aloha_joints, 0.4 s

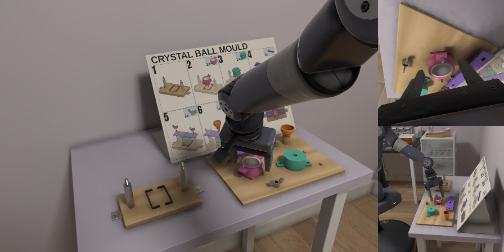R joints -30 30 90 -25 44 61, 526 193 46, 41 -11 -91, 25 97 0, 72. Torso joints 321. Camera -54 190 450, 85 22 -47, 23 -97 -5
[-0.522, 0.528, 1.577, -0.441, 0.764, 1.060, 0.65, 0.321]

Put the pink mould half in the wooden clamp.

[-0.511, 0.560, 1.578, -0.454, 0.729, 1.069, 0.65, 0.321]
